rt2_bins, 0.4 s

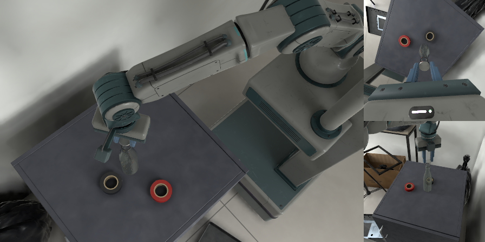R 220 629 235, 0 -1 -100, 82 57 0, 29. Camera -37 773 1028, 24 -32 -92, -67 -74 9

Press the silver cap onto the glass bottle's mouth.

0 127 129 114 128 128 128 255
